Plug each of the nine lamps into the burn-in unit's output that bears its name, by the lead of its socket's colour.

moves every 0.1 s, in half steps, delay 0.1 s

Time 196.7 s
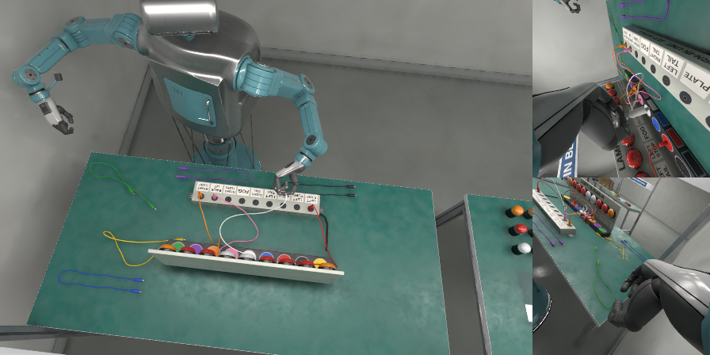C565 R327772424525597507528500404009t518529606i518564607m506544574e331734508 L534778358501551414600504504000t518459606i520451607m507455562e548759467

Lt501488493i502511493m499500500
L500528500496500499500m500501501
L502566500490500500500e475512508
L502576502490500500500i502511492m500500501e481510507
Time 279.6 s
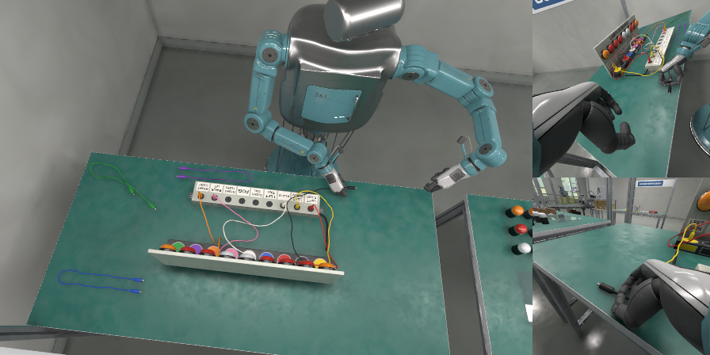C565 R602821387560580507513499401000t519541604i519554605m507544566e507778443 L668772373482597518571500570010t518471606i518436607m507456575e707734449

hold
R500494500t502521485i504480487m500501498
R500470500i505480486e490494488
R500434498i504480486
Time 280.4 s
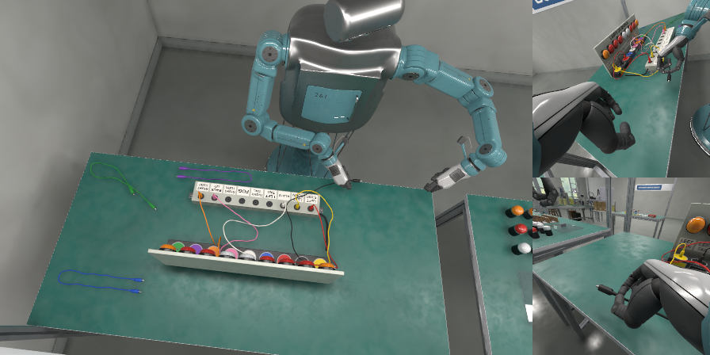C565 R602795386560580507513499401000t519540607i519552608m507545561e505774436 L668772373482597518571500570010t518471606i518436607m507456575e707734449

R491364497t502519487i504483488m500500501e509472444
R476382492502486500500t502521485i504482486
R459414487500464502500t503523483i505480484
R440448484499446504500t503525480i505478482
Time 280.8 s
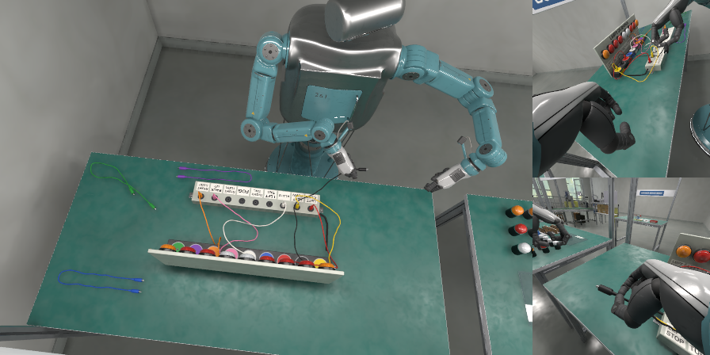C565 R596770385557581517529500404000t519541607i519552608m507545562e502767424 L668772373482597518571500570010t518471606i518436607m507456575e707734449

R429476486499438506500
R423494491497436509500
R422500497495438509500
R423498503492438512500
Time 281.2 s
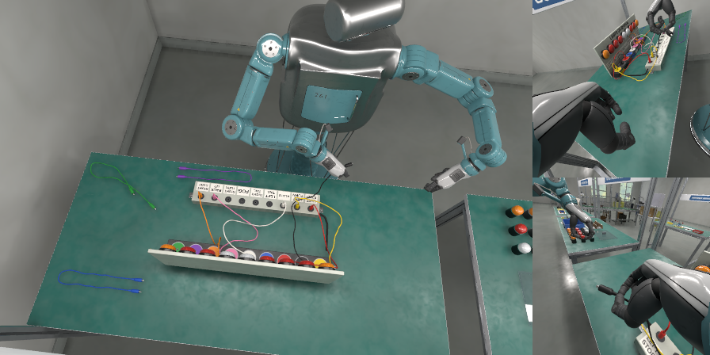C565 R582768384541584534563500423000t519541607i519552608m507545562e485754417 L668772373482597518571500570010t518471606i518436607m507456575e707734449

R424498509488438514500
R427500512484438515500
R427500512478440516500
R424500505472444515500
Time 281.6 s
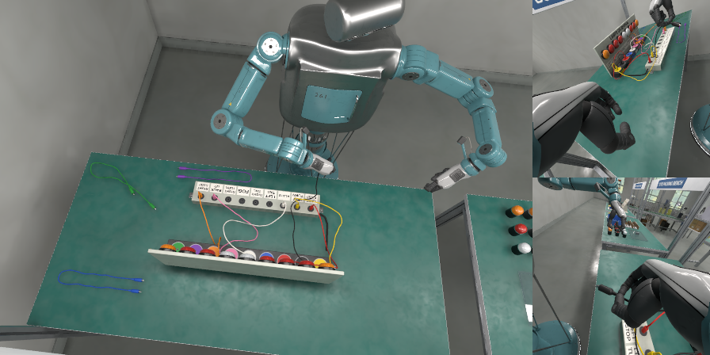C565 R565768387516592537590502457000t519541607i519552608m507545562e478746415 L668772373482597518571500570010t518471606i518436607m507456575e707734449

R424500497468446514500
R428500482464450512500
R433498467457454511500t503523482i505478483
R439498454453458508500t502520485i504481486m500500499
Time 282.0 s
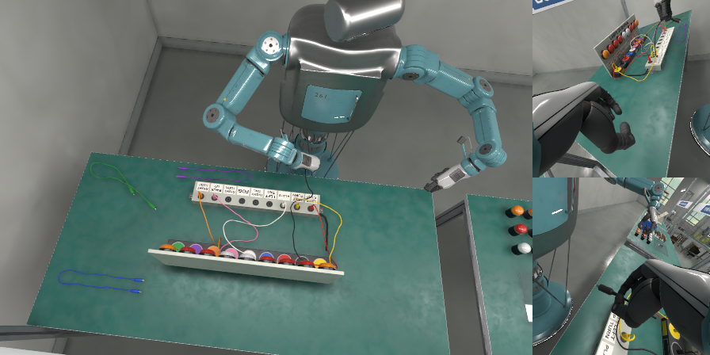C565 R549768382498599514600503491000t519541607i519552608m507545562e472740416 L668772373482597518571500570010t518471606i518436607m507456575e707734449

R446500446448460505500t501517488i503485489m500501498
R450500444445466501500t501513491i503488492
R446500446445470497500m499500500
R441498453442474494500m500499501
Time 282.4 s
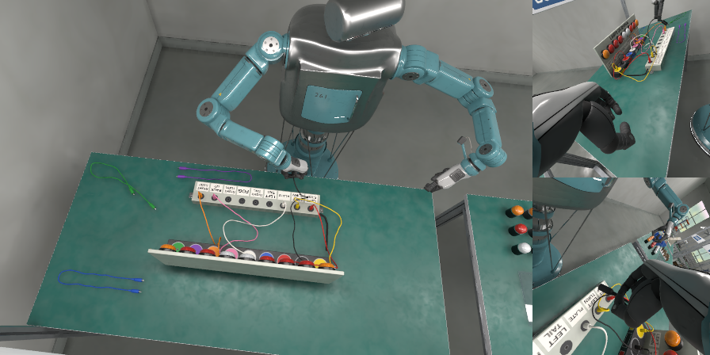C565 R538768369498597475599505515000t519540607i519552608m507546561e466738421 L668772373482597518571500570010t518471606i518436607m507456575e707734449

R435500462440476492500
R434510471439480488500m500500501
R437526478439484486500
R451548486439488486500m500500501
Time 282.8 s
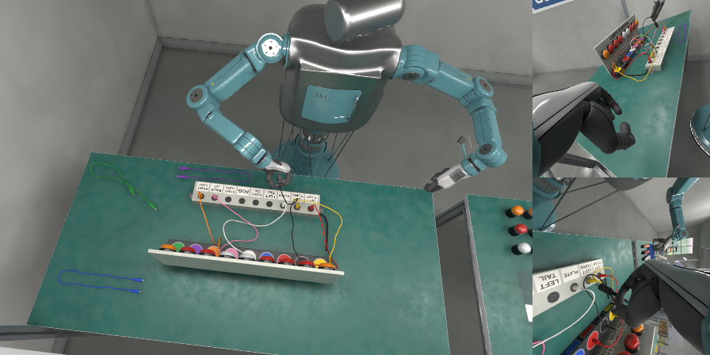C565 R525770361512577437596506526000t519540607i519552608m506545562e455739438 L668772373481597518571500570010t518471606i518436607m507456575e707734449

R473568495438490484500
R488580500447492487500t501515490i503487491
R494586499462496492500
R498576500479500495500
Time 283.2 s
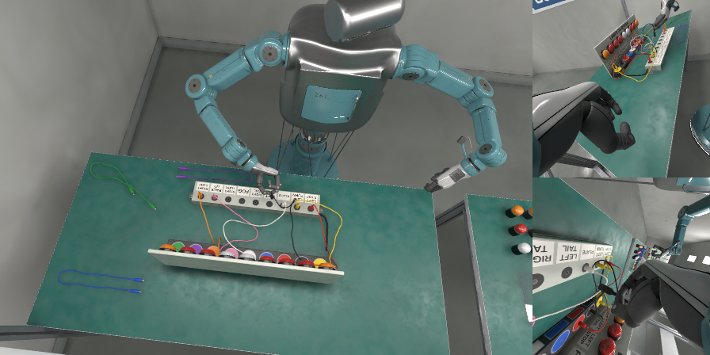C565 R522784360522549416595507529000t519540607i519552608m507545562e455747453 L668772373481597518571500570010t518471606i518436607m507456575e707734449

R502558500t501513491i503488492
R502536500498500500500
R500520500
R500510500
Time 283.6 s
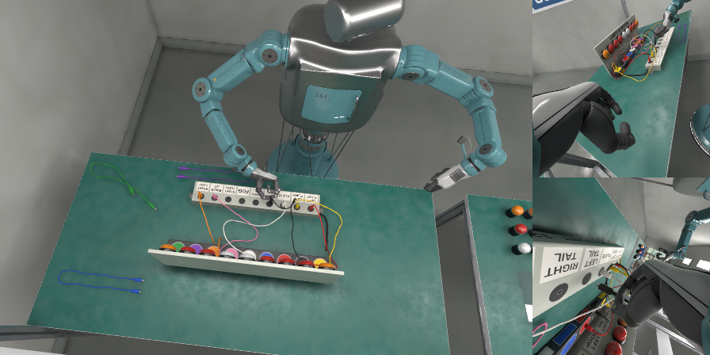C565 R522793360522545414595508529000t519540607i519552608m507545562e458753455 L668772373482597518571500570010t518471606i518436607m507456575e707734449

hold
hold
hold
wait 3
R498502502503498506500
